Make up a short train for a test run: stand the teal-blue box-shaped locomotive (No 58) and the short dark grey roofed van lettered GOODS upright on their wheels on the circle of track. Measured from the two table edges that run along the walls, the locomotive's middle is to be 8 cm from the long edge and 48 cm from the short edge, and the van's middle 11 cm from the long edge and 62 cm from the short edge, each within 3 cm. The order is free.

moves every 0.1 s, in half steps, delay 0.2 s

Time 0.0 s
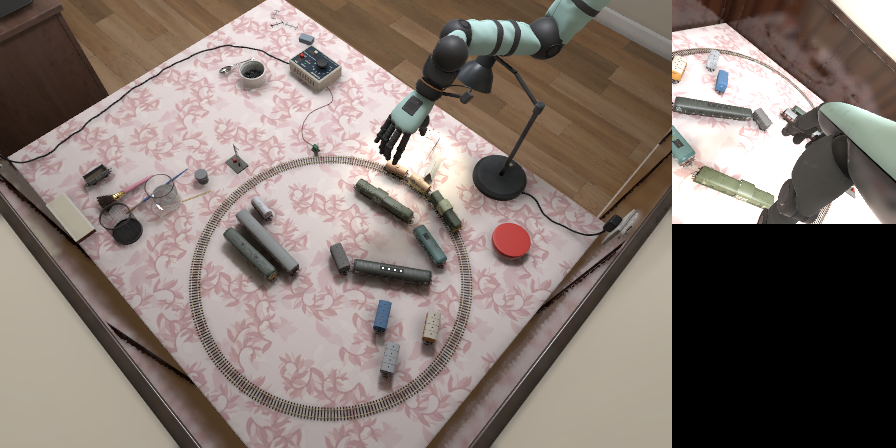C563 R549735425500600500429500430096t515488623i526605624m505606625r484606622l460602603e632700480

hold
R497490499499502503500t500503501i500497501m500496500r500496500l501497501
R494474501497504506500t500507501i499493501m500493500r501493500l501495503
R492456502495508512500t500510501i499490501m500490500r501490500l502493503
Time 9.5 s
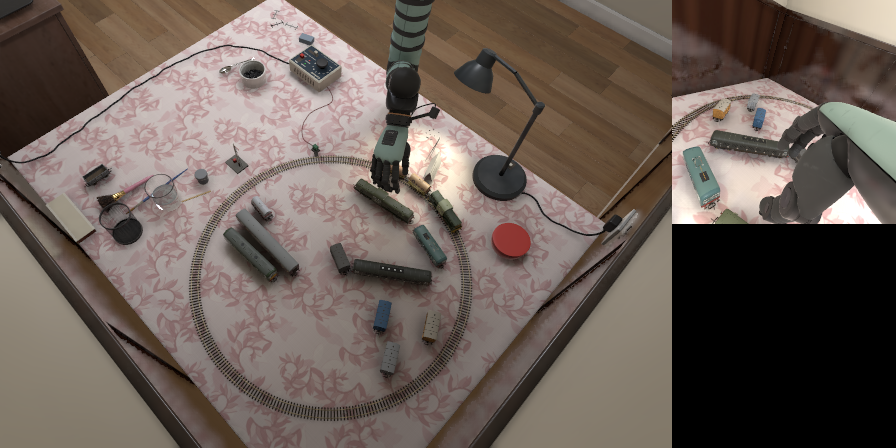C563 R546753410520593470452483414056t515512624i524582626m505583625r486582622l464583610e555760516

R524508454490506483500
R521510456490508483500
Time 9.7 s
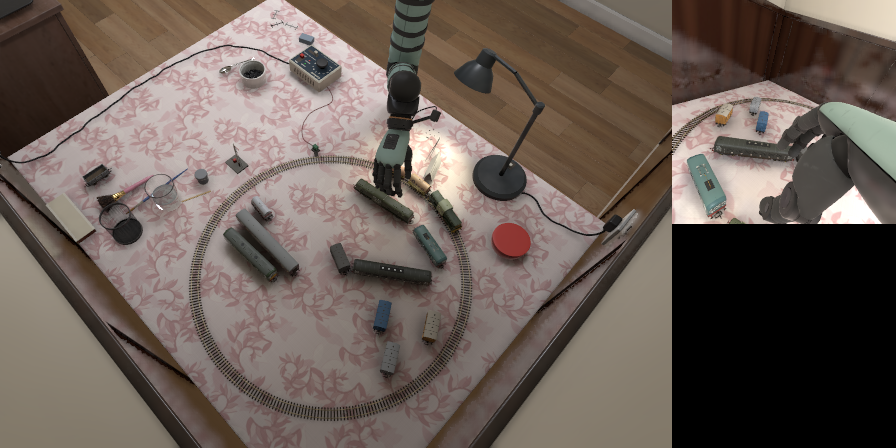C563 R548753406525591467450483415056t515512624i524582626m505583625r486582622l464583610e555760514

R518512462492510486500
R515512466493510488500
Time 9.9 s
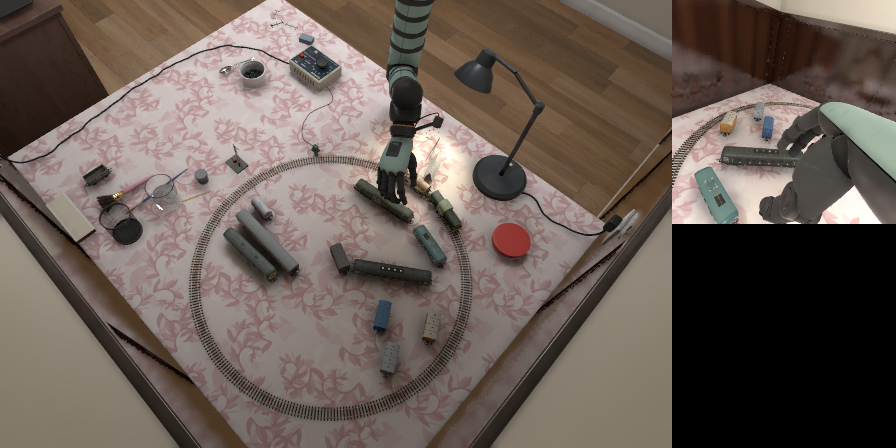C563 R551754401530588463446484417056t515512624i524582626m505583625r486582622l464583610e555760513

R519514464493512488500
R520522459494516485500
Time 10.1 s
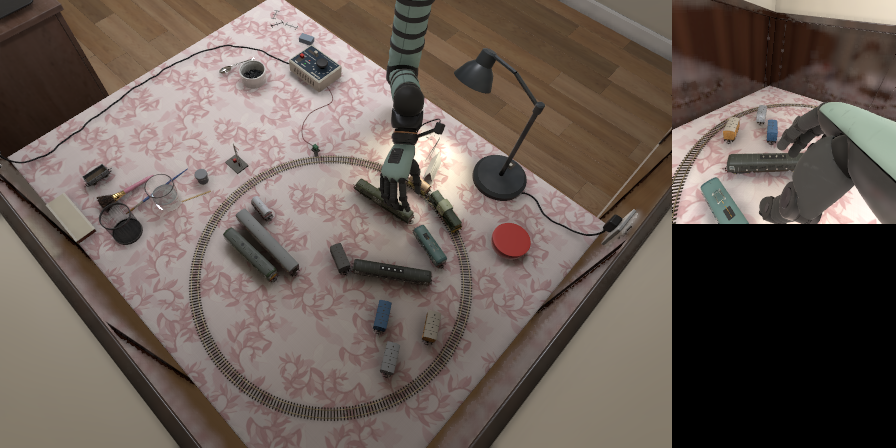C563 R553755397534585460443484419056t515511624i524582626m505583625r486582622l464583610e555760511

R522532453493522483500
R521542456494526485500
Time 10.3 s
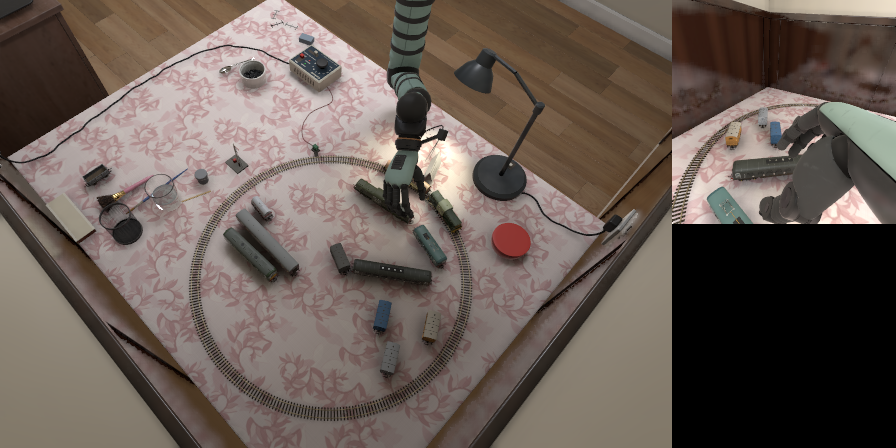C563 R556757392536582456438486423056t515511624i524582626m505583625r486582622l464583610e555760508

R521546465496528489500
R516546479499528494500
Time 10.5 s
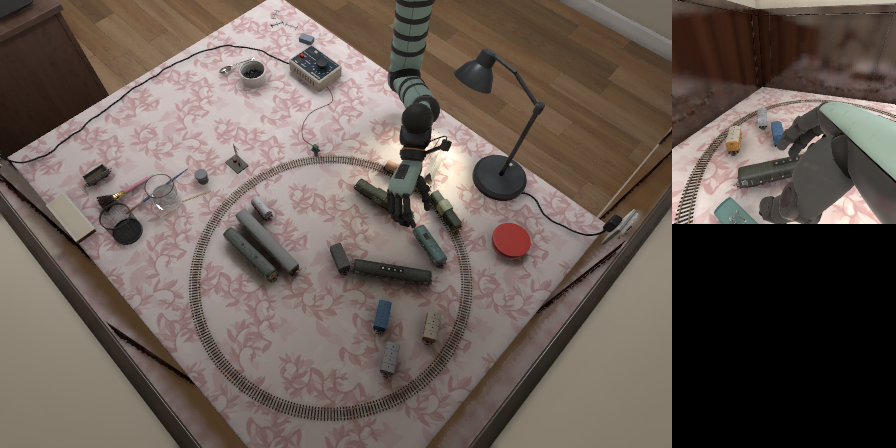C563 R558762387537579450430488430056t515511624i524582626m505583625r486582622l464583610e556760506

R513544490499526498500
R509538500501522502500
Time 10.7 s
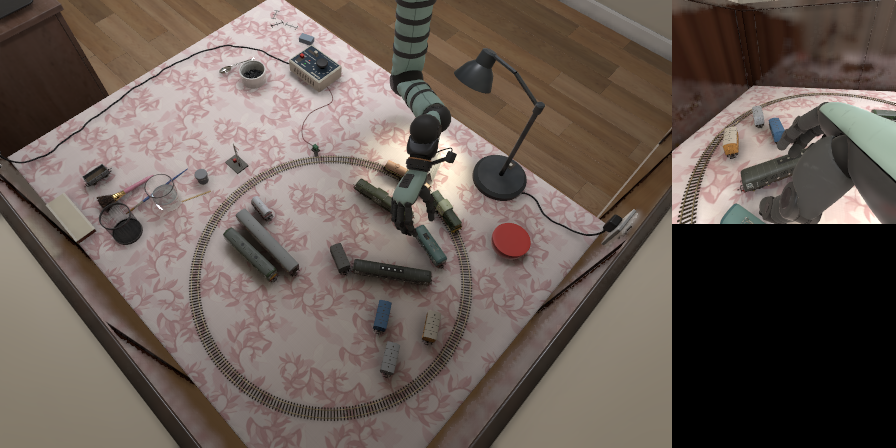C563 R560767384533577446422490438056t515511624i524582626m505583625r486582622l464583610e558759503

R506532506504518502500
R505524504504514502500
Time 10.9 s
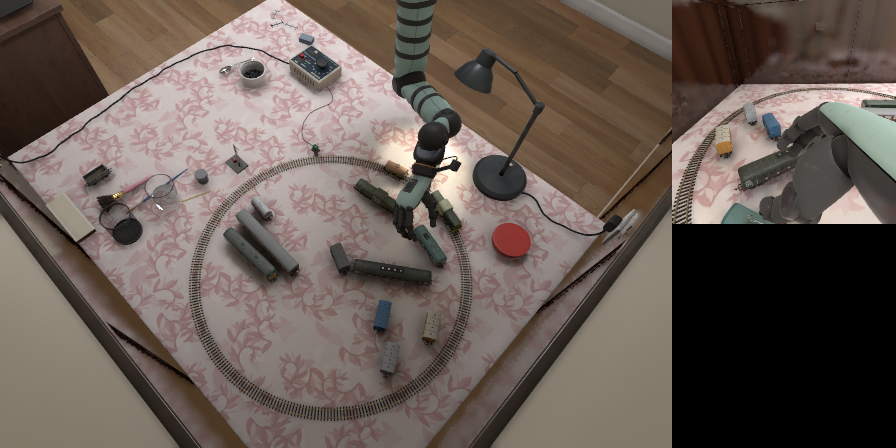C563 R561771384528577443417490445056t515511624i524582626m505583625r486582622l464583610e560759502

R503518505502512503500
R502510503501506502500
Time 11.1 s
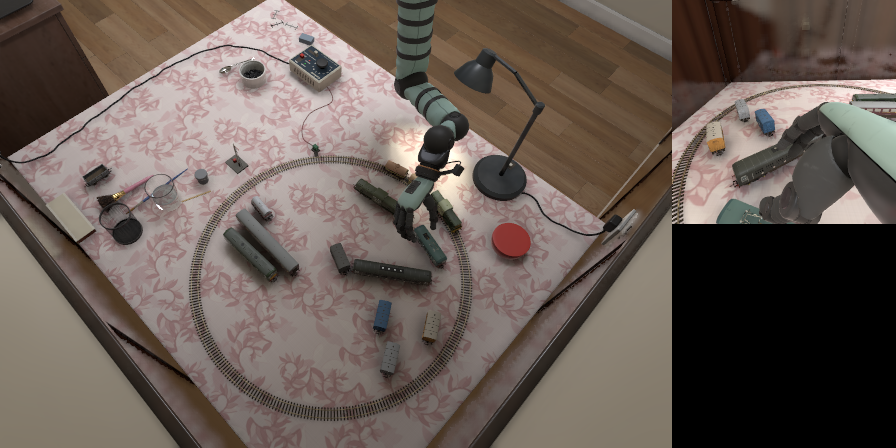C563 R561774384525578443414490449056t515511624i524582626m505583625r486582622l464583610e561759500

hold
hold
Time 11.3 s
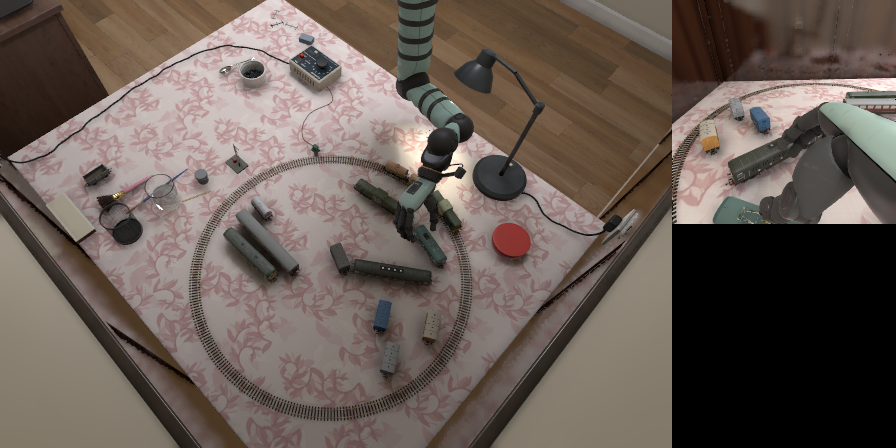C563 R561775385522579442413489452056t515511624i524582626m505583625r486582622l464583610e562759500

hold
R518512504
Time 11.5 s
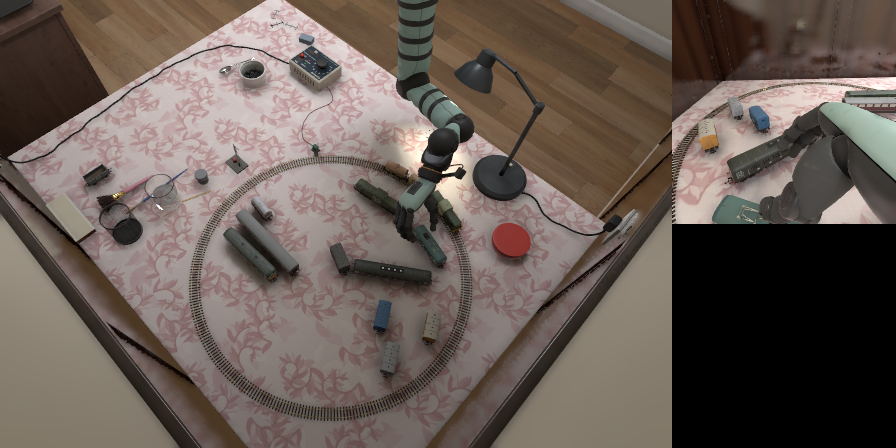C563 R561775385522579442413490452056t515511624i524582626m505583625r486582622l464583610e562759500

R536526507
R540542505
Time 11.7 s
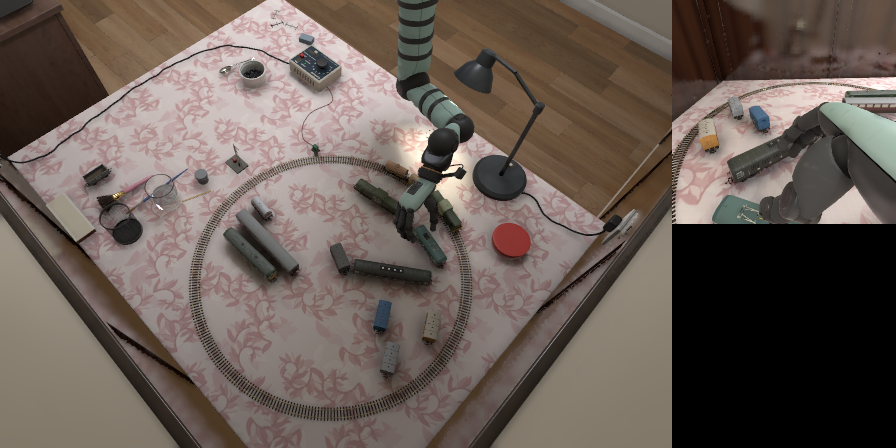C563 R563776385523579442413490452056t515511624i524582626m505583625r486582622l464583610e562759500

R529550498
R515550494
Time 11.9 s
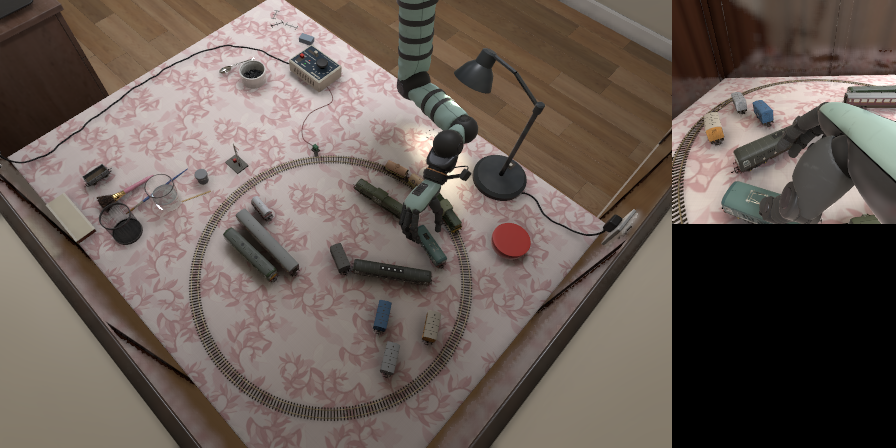C563 R567780385522579442413489452056t515511624i524582626m505583625r486582622l464583610e562759501

R508542493
R503534494
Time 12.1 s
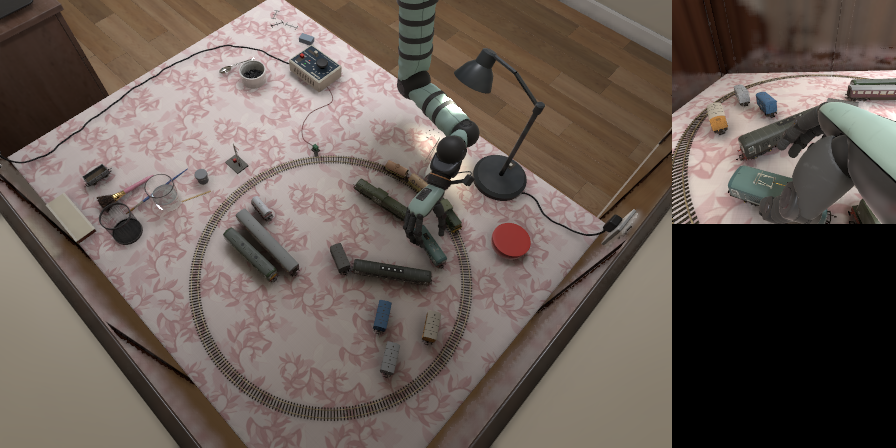C563 R569786385522579443413490452056t515511624i524582626m505583625r486582622l464583610e562759501

R501524495
R501514497
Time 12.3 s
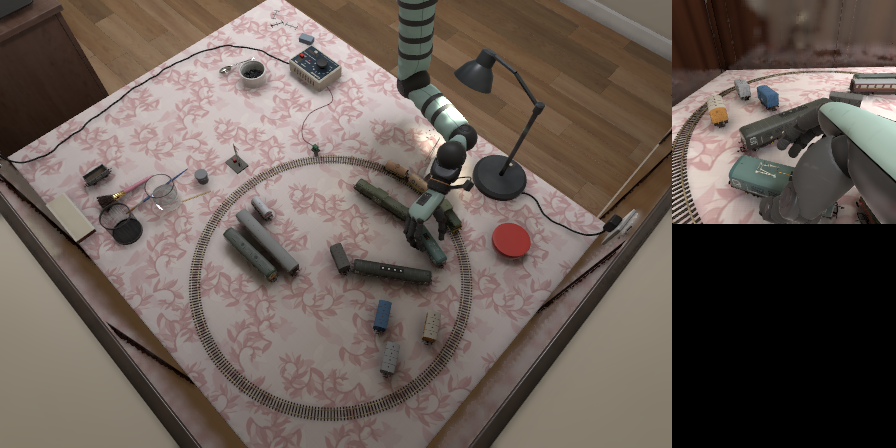C563 R570790384523579443413490452056t515511624i524582626m505583625r486582622l464583610e562759501

hold
hold
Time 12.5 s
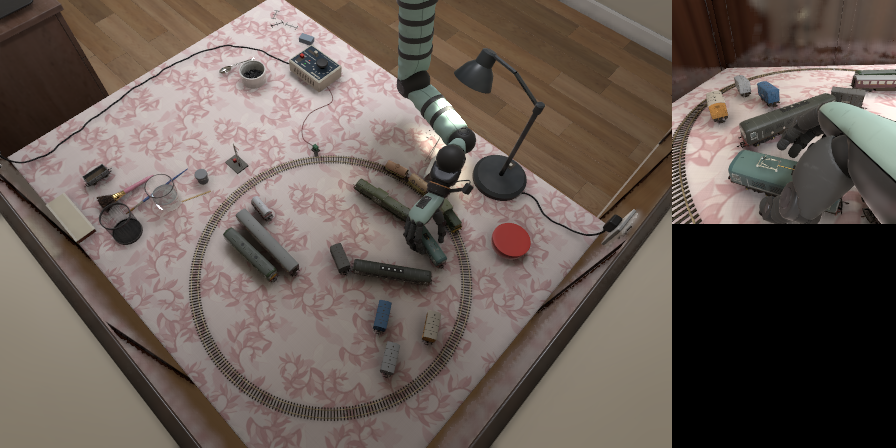C563 R570792383523579443413490452056t515511624i524582626m505583625r486582622l464583610e562759501

hold
Rt500503500i500497500m500496500r500496500l501497500
Rt500507500i499494500m500493500r501493500l501494500
Rt500510500i499491500m500490500r501490500l502491500
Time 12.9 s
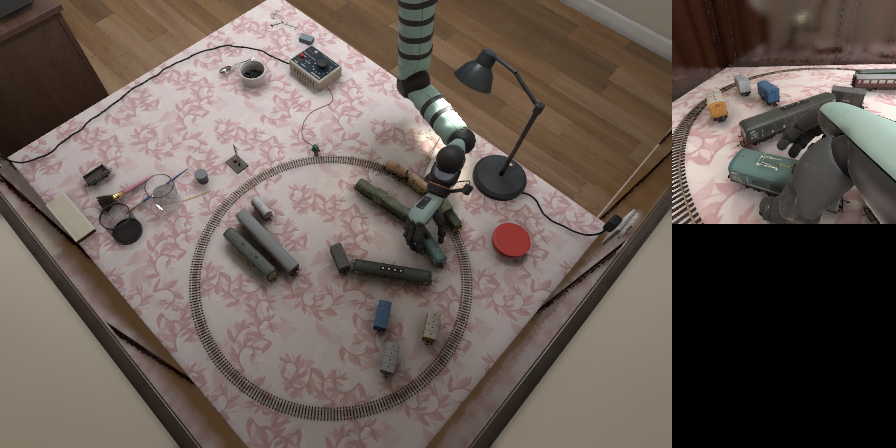C563 R570792384523579443413490452056t515512624i524582626m505583625r486582622l464583610e562759501

Rt500511500i499489500m500489500r501490500l502490500
Rt500511500i499489500m500489500r501489500l502490500
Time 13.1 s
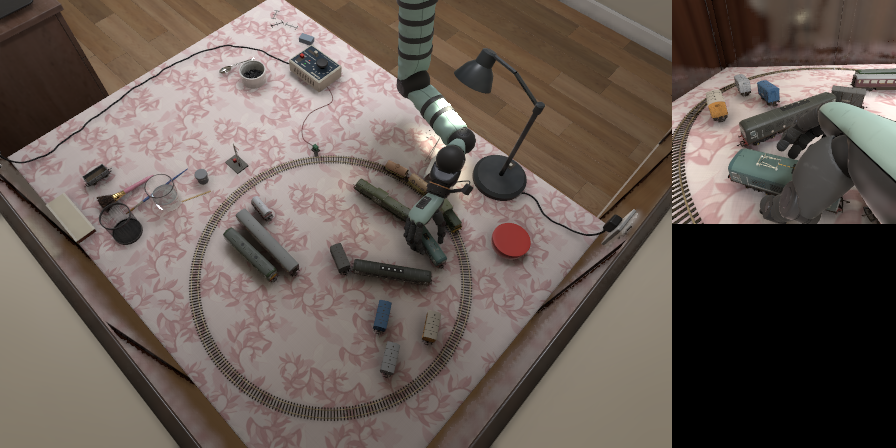C563 R570792384523579443413490452047t515516625i523578626m505578625r487577622l465579610e562759501

Rt500509500i499494500m500495500r500495500l501496500
Rt500500499r500495500l501496500
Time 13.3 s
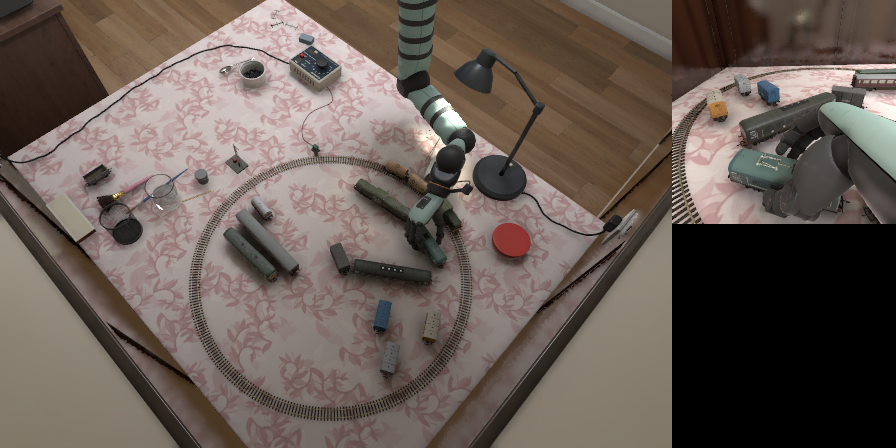C563 R570792384523579443413490452034t515522625i523571626m505571625r487571622l467572610e562759501

Rt501506498i500495498m500499499r500498499l501495500
R500500500t501512497i499492498m500497499
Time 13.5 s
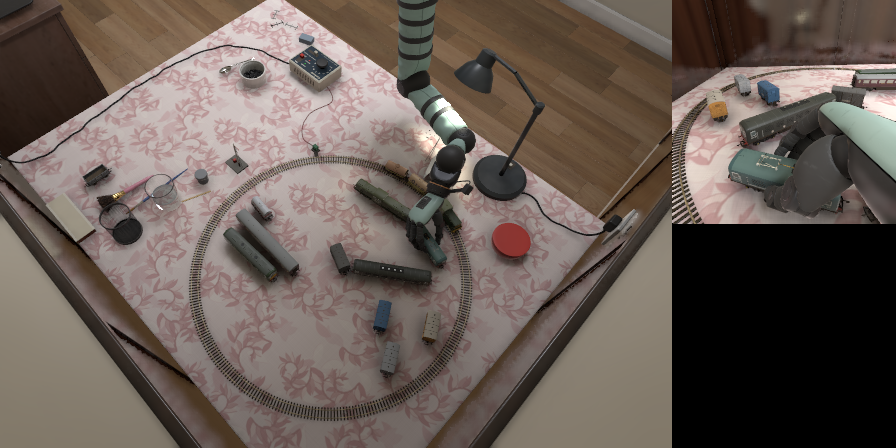C563 R570792384523579443413490452031t515523625i522569626m505568626r487567622l467569610e562759501

Rt501518496i499491498m500496499r500498499
R500494500t501517496m500497499r500499500
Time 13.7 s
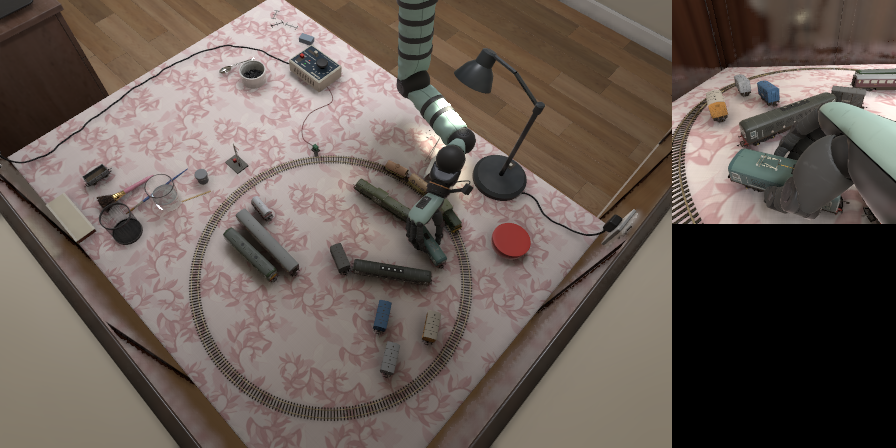C563 R570792383523579443413490452031t515522624i522568626m505568625r488566622l468565610e562759501

R500482500t501517496i499490498m500496499l500498499
R502468499
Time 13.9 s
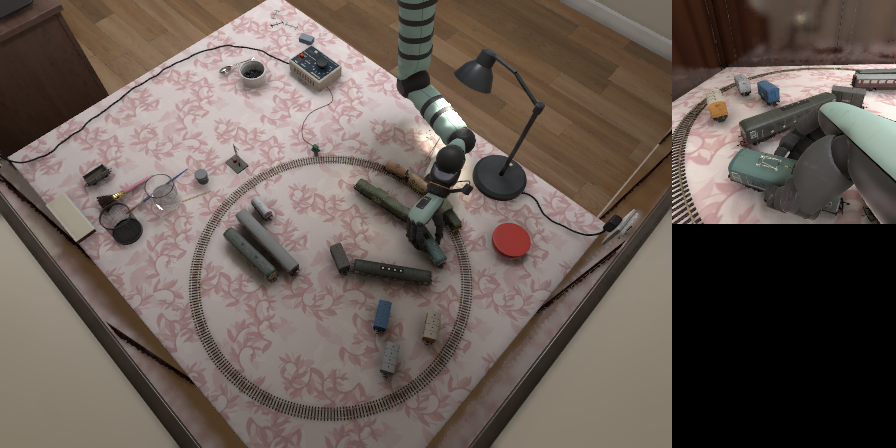C563 R570792384523579443413490452029t515523624i522568626m505568625r488566621l468565610e562759501

R502456499r500498499
R496446493t502517496l499500500
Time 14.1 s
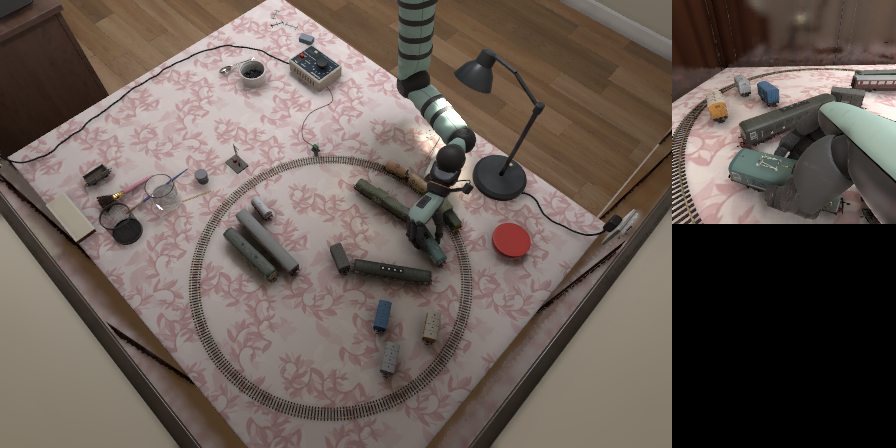C563 R570789384523579443413490452029t515523624i522568626m505567625r487567622l468564609e563759501

R489438481500498500500
R477446460500494500500
